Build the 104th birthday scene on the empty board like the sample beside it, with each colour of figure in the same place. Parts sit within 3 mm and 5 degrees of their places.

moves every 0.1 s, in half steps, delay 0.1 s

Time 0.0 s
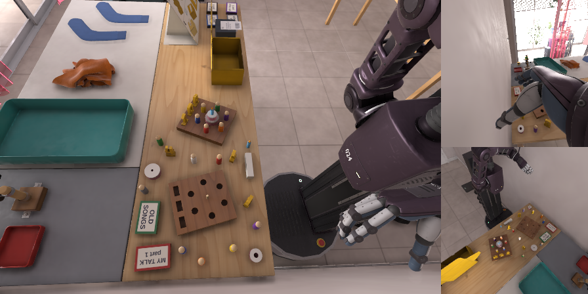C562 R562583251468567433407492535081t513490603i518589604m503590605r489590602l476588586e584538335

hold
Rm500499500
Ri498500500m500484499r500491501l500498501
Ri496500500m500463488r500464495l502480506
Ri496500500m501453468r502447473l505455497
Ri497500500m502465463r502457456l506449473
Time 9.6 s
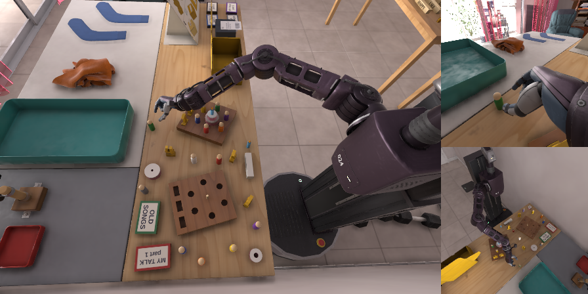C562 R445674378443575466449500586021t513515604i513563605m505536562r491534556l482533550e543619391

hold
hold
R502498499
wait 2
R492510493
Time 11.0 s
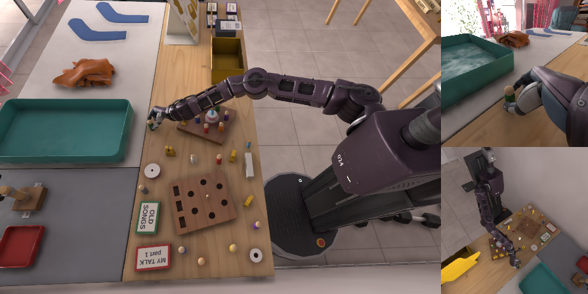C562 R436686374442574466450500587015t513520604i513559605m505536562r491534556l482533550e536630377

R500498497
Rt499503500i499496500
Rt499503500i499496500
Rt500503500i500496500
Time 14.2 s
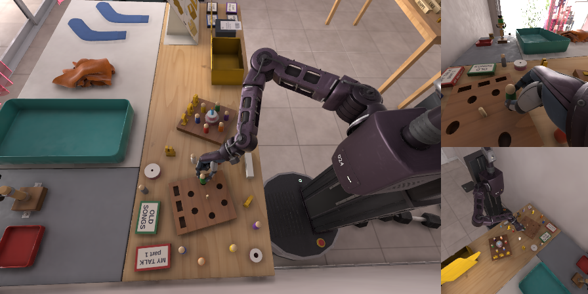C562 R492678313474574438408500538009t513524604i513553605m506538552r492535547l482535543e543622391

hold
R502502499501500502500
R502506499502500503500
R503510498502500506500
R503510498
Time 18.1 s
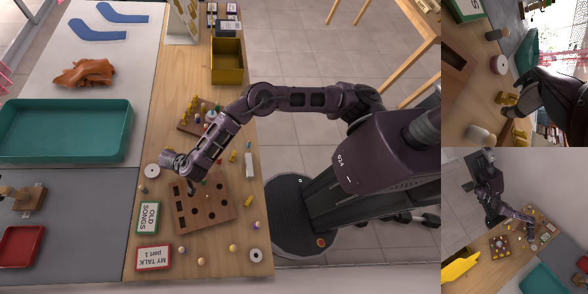C562 R462675329502577564400500504032t513509604i513570605m506537562r491534556l482533550e532613341

R481500505530494499500
R488498501520496500500
R493498501513498500500e501524489
R496498501507498502500
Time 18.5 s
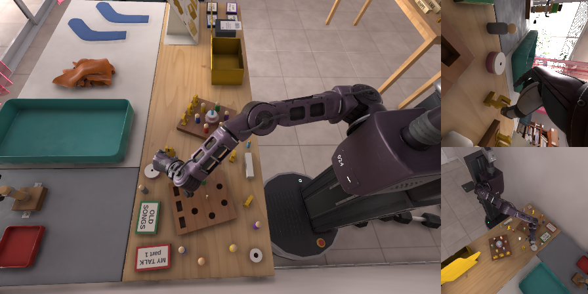C562 R459675330500566575400500501032t513509604i513570605m506537562r491534556l482533550e532620335

hold
R500498500
hold
R502500499502500499500
hold
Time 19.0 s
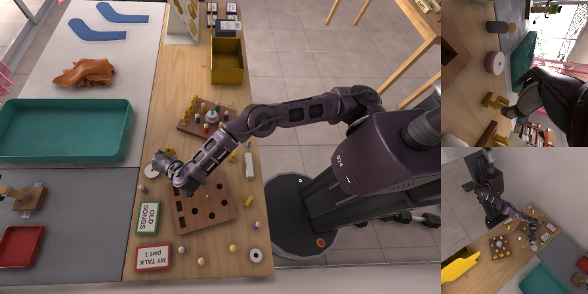C562 R458675330500565576400499500032t513509604i513570605m506537562r491534556l482533550e532621335

hold
hold
R503510510
R504522525498498501500
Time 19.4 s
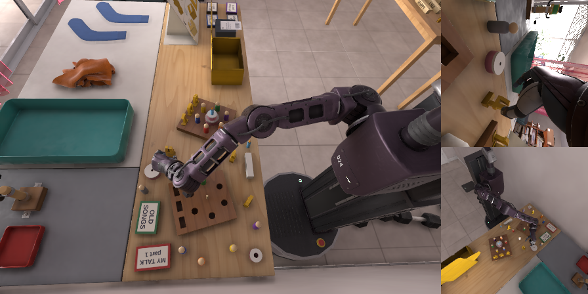C562 R458675330500564577400500500032t513509604i513570605m506537562r491534556l482533550e532621334

R504530535
R502530539
R503530536e496520531
R502526532t500505500i500495500e497524528
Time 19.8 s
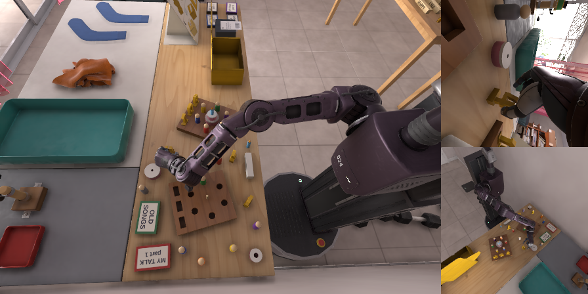C562 R458681337499565576400499499032t513509604i513570605m506537562r491534556l482533550e531622340

R502518522e499520521
R501510512i500495500
R502502503t500504500i500495500
Rt500504500i500495500
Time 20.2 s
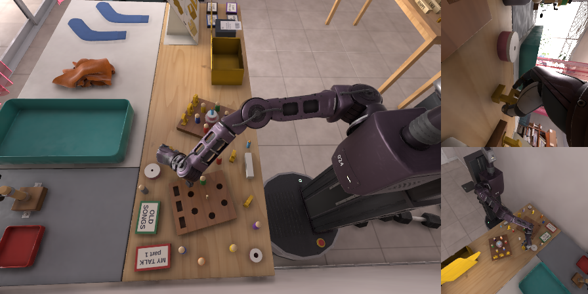C562 R458685341499565576400500499025t513513604i513565605m506537562r491534556l482533550e531626344

Rt499504500i500495500
Rt499504500i500495500
Rt499500500i500499500
Rt500505499i500495499r500500499
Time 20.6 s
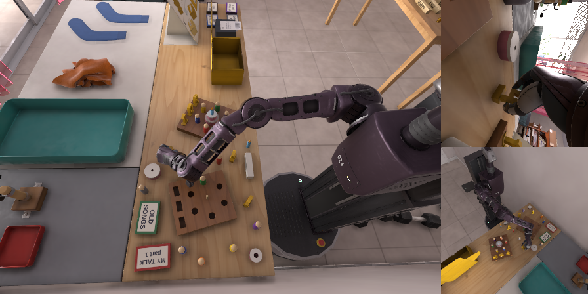C562 R458685342499565576400500499020t513516605i513561606m506537562r491534556l482533550e531626345

Rt501510498i501490498m500500498r500500498l501500498
Rt502514497i502487497m500500497r500500497
hold
Rt501514497i501486496m500500497r500500498l501500498
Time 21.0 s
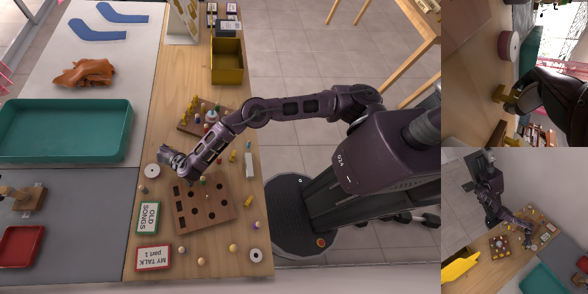C562 R458685342499565576400500499018t513518604i513560605m506537560r491534553l482533548e531626345

Rr500500498
R501490489m500500497r500500498l501500498
R501476472r500500498l500500498
R498466456498492497500
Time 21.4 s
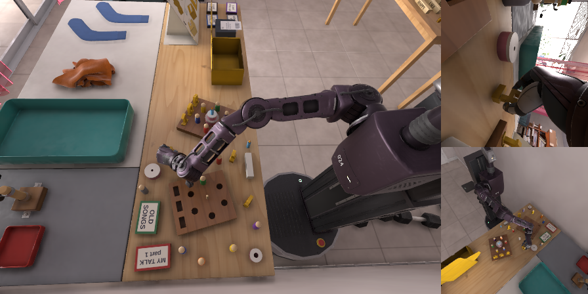C562 R458683339499565576400500499018t513518604i512559605m506537556r492533551l483533546e531625343

R493466449489482493500m500500498r500500498l500500498
R488472456484472490500
R486480465483468488500
R487486470485466487500m500501498r500501499l500501499
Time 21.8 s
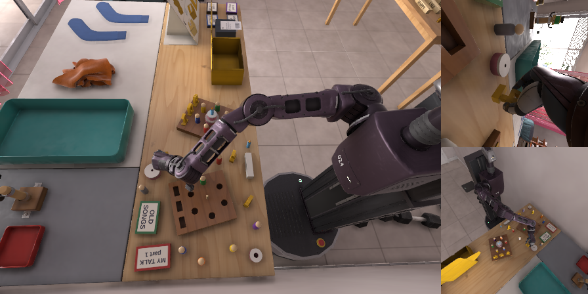C562 R456678331493570571401504485018t513518604i512559605m506537554r492533549l482533544e531621343

R488488469486466485500
R488486469489464486500
R491488472489464486500
R493488472492464486500t500514497r500501499l500501499
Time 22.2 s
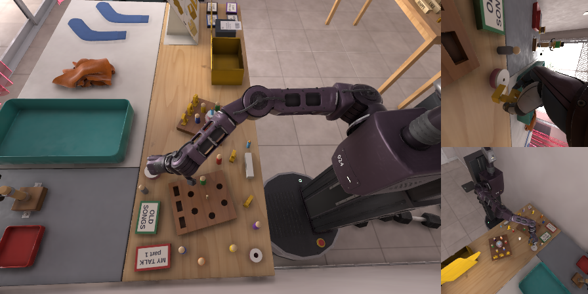C562 R453676324483578560410513458018t513518604i512559605m506538553r492534548l482534543e531618348

R496490472494462489500
R501490472495462491500
R505490474497460492500
R506488475498460494500r500501499
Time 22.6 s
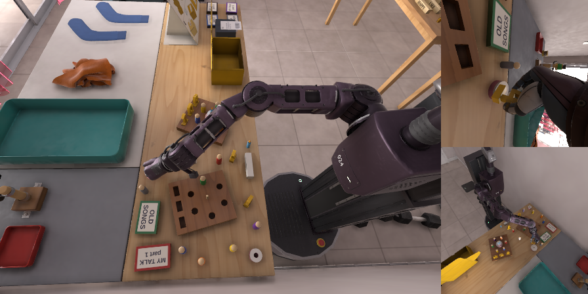C562 R452675319475581553423517438018t513518604i512559605m506538553r492535548l482535542e531618351

R509490475500460497500
R513490475500460500500
R516492478500460503500
R518490481499460506500
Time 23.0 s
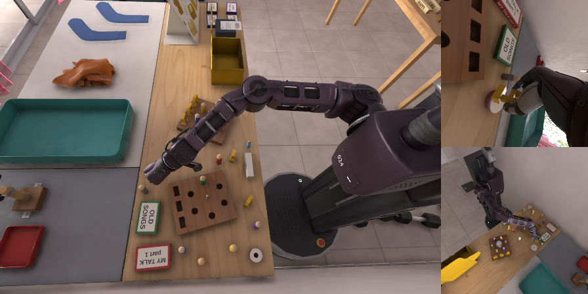C562 R453673314461582543446517417018t513518604i512559605m506538553r492536547l482535542e531617357

R522492483499462508500
R525492483497462510500
R528494483497462512500
R529494485495462514500
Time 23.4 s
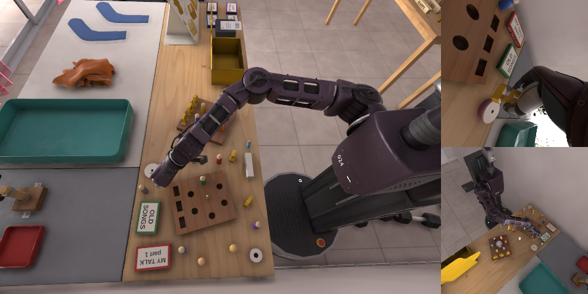C562 R457671310446579529469513406018t513518604i512559605m506538553r492536547l482535542e532617365

R530494487494464515500
R530494489493464513500e512500541
R530494489491464515500
R529494488491462515500
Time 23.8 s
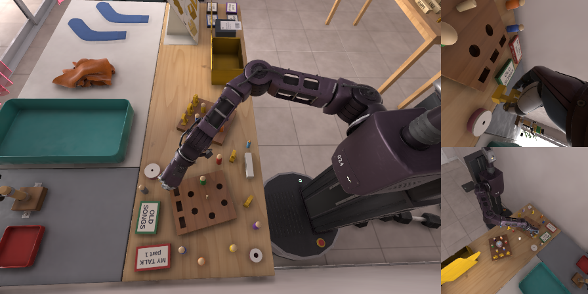C562 R462670307434574512490508401018t513518604i512559605m506538553r492536547l482535542e534618372

R529494488493462513500
R527496489491464512500
R527502489491464512500
R523516490493470511500
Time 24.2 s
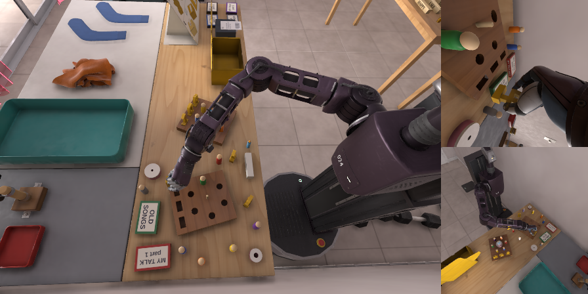C562 R467669305427568490515502401018t513518604i512559605m506538553r492536547l482535542e536620379

R515530493496480508500
R508536497498490504500
R504530499
R503520498
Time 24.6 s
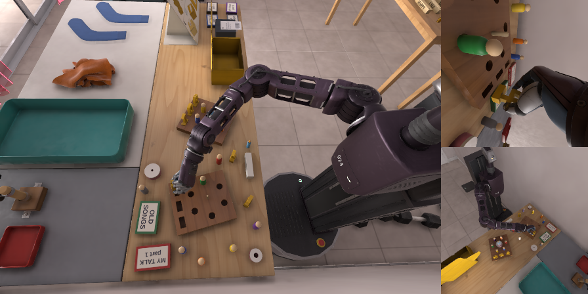C562 R469675304426564479527500404018t513518604i512559605m506538553r492536547l482535542e538631381

R503510498
R502504499
hold
R502500499
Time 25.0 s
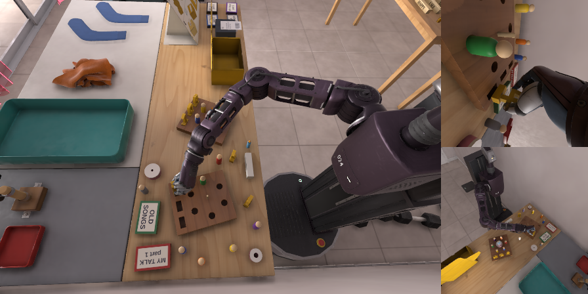C562 R469677304426564479527500404018t513518604i512559605m506538553r492536547l482535542e538632381

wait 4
R503500498
R503506498500498500500
R503510498
R503512498
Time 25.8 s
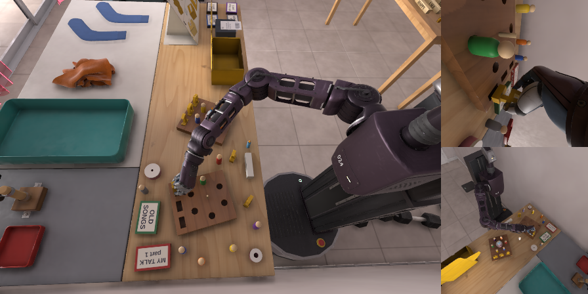C562 R469678303427565478528500404018t513518604i512559605m506538553r492536547l482535542e538634381

R503508498
R502508499
R502510499
R502512499
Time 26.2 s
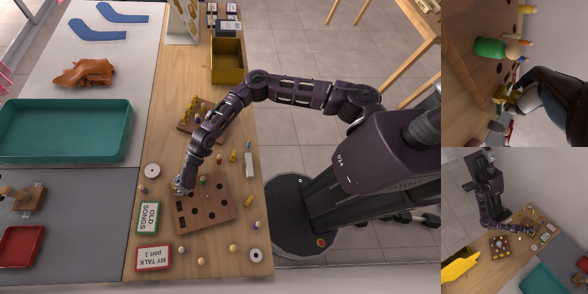C562 R469680303427564478528500404018t512518604i512559605m506538553r492536547l482535542e538635380

R502510499
R503506498
R503502498
Re499494498
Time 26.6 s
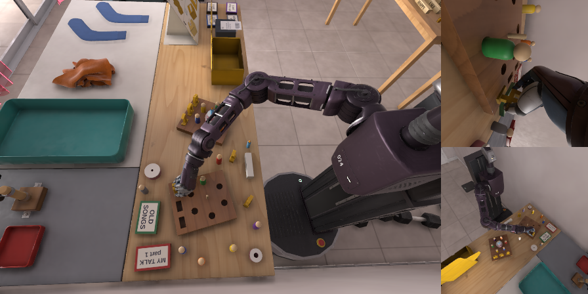C562 R469682303427564478528500404018t512518604i512559605m506538553r492536547l482535542e539636380

hold
hold
hold
R502500499t500509498i501491498
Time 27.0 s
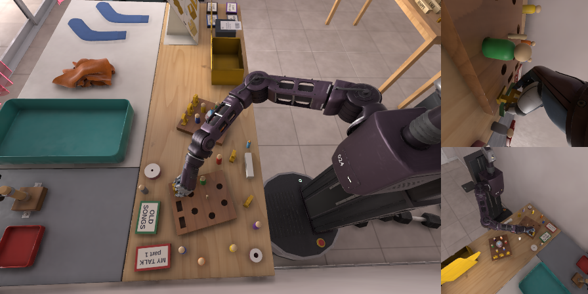C562 R469682303427565478528500404018t512518604i512559605m506538553r492536547l482535542e539635380

Rt500502500i500498500
Rt500498500i500501500
Rt500497500i500504500
Rt500494500i500507500m500500501r500500501l500500501
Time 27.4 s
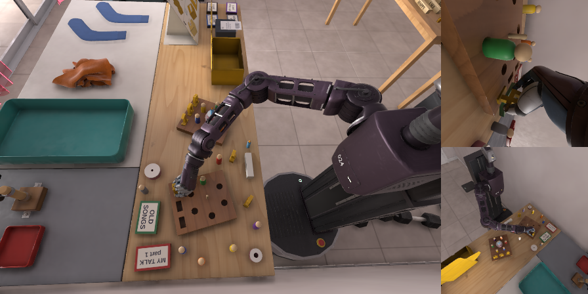C562 R469682303427564478528500404021t512516604i512561605m506538553r492536547l482535542e539636380

R504494499m500499504r500500503l501498502
R518482504t501497500m500498506r500499503l500499503
R539466508502498499500t501507500i501495500m500499508r500498508l501499507
R565452512503494498500t501507500i501495500
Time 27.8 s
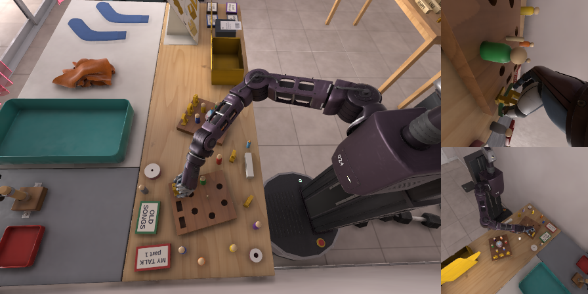C562 R473679304427565478528500404026t512512604i512566605m506536559r492534551l482533546e539632383

R585446512502490496500t500506500i500495500e521436552
R602450507503484490500t500504500i500495500l500500501e526446553
R610462501506476485500r500500499
R614478490508468481500t500508499i501492499m500500499r500500498l500500498
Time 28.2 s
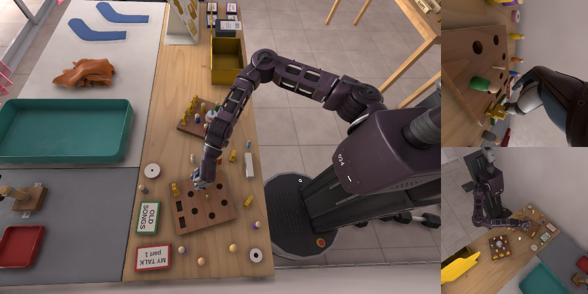C562 R489671306431568474536500407017t513519605i512560605m506537562r492534556l482533550e542622391

R615488484511460479500t500502500i500497500m499500501r499500500l500499500
R612498478514456476500i500501500r500500501l500500501
R611502474516454478500m500500501l500500501e491494489
R610504472517454479500e484492477
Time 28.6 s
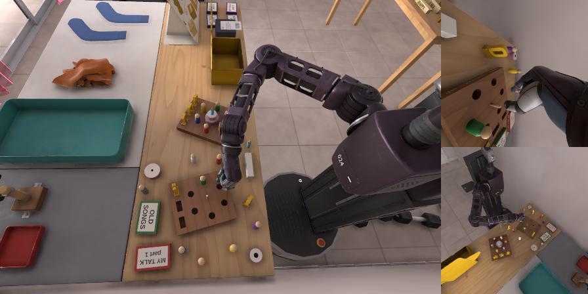C562 R511669303450579464559501419012t513522604i513557605m505537562r492533555l482533550e545621395

R604504474518458481500t500499500e482492474
R585504479516466485500e482496474
R563502484511474489500e484498477
R540502489507482492500e489500486
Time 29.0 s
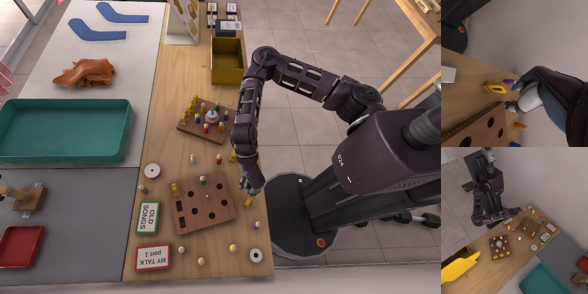C562 R531671299469588463578501437014t513521605i513558605m505537563r492534556l482533550e542620390

R525500493505490496500e494498489
R516500495503494498500e495498491
R510500497
R506500498
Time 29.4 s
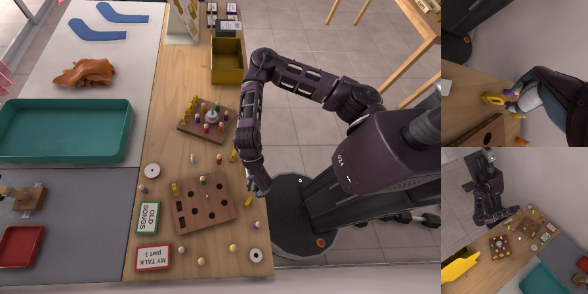C562 R536671298474590464582500443014t513521605i513558605m505537563r492534556l482533550e541619388

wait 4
R500500497
hold
hold
hold
R497512492502498499500
R493526488
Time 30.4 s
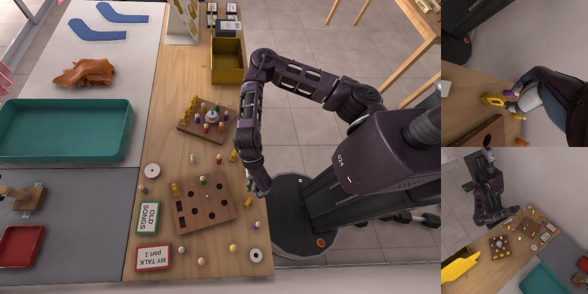C562 R536671297475590464582500443014t513521605i513558605m505537563r492534556l482533550e540620387

R492534483
R493532485t500505500i500496500
R494522489
R498514494t500505500i500496500
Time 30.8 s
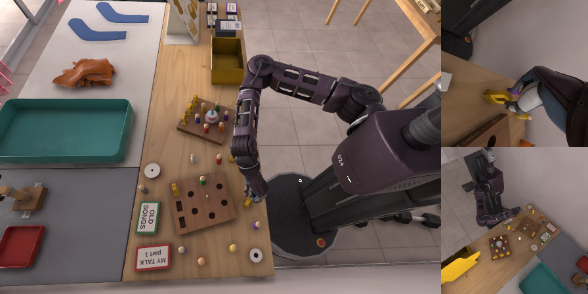C562 R534677295476590464583500444011t513523605i513556605m505537562r492534556l482533550e539623384

R499506496t500505500i500496500
Rt500504500i500496500
Rt500504500i500495500
Rt500505500i501495500
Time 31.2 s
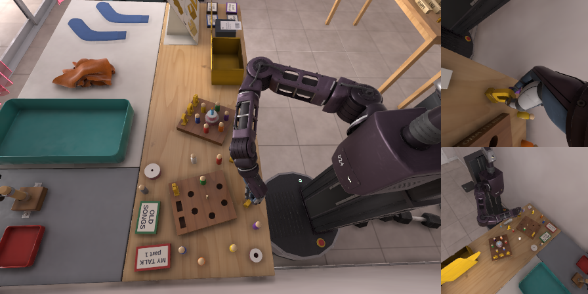C562 R533679294475590464583500444003t513528605i513552605m506537562r492534556l482533550e538624383

Rt500501500i500499500
Rt500506498i501494498m500500499r500500499l500500499
Rt501511496i502489496m500500497r500500497l500500498
Rt501514495i502487495l501500498
Rm500500497l501500498
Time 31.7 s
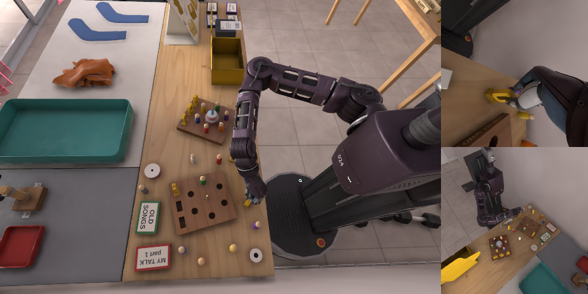C562 R534679294475590464583500444001t513529605i513550605m506537561r492534555l482533549e538624383

R502486499t501514495i502486495m500500497r500500498l501500498
R500462500r500500498e501474504
R483450495500512500500i502487495m500500497r500500498l500500498
R459456486500532500500
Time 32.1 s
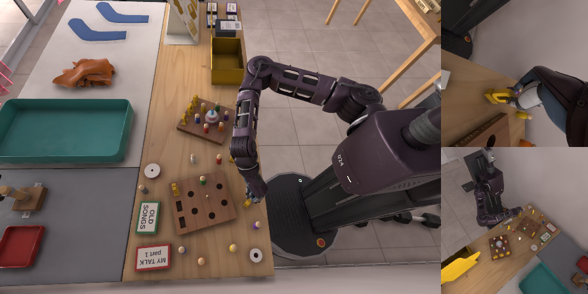C562 R533675294475590464583500444000t513530604i513549605m506537558r492534552l483533547e539622384

R437470481500548500500m500500497r500500498l500500498
R426480479500556500500
R423488479500558500500e493462478
R424490478498560501500t502514495m500501498r499501498l500501499e492452471
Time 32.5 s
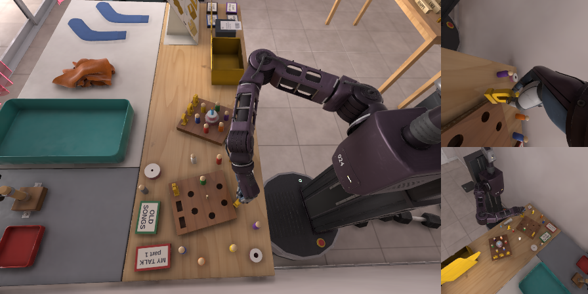C562 R522669292467590473563500423001t513530604i513549605m506537555r492533550l482533545e538616382

R428492480500560503500
R430492481500558503500
R434492483500558500500
R435492485500558500500
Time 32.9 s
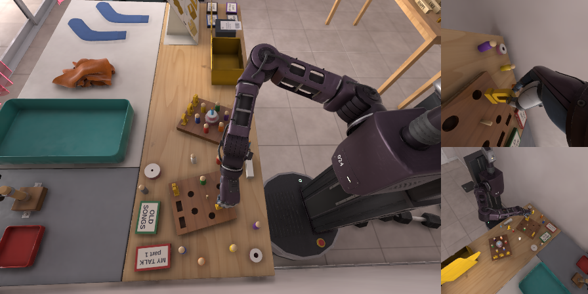C562 R507667288458590488528500404001t513530604i513549605m506538553r491534548l482534544e536607375

R438492485501558502500r500501499l500501499
R437490488500560503500
R441490490500560503500
R445492492501560502500e491504456
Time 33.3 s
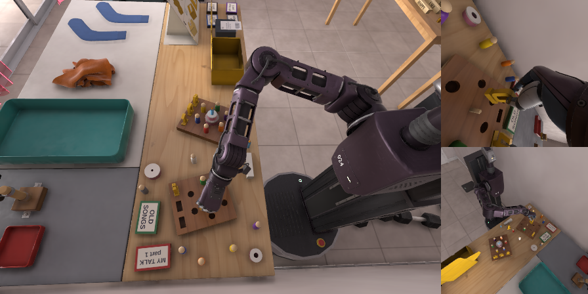C562 R493666286457590505488500401001t513530604i513549605m506538553r491535547l482535543e534604366

R452492494500560500500e491500446
R456492496500560500500
R463492501501558502500
R468492505501558502500
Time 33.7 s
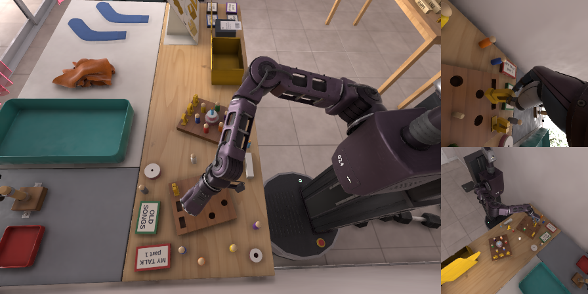C562 R483664286463590522448500414001t513530604i513549605m506538553r491535547l482535543e533604357

R471490505501558502500
R472490507501558502500
R473494508501558502500
R473498508500558500500e505508438
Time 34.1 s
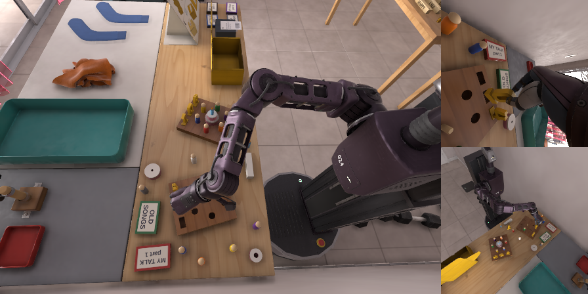C562 R476662288476590537416500446001t513530604i513549605m506538553r491535547l482535543e532606344

R479510506500546500500
R487526503501530502500
R496538501501514502500
R498532501
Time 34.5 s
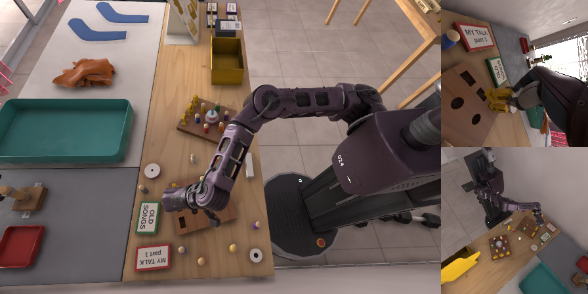C562 R472666290488590542404500472001t513530604i513549605m506538553r491535547l482535543e533610335

R500520500
R502510499
R503506498
hold
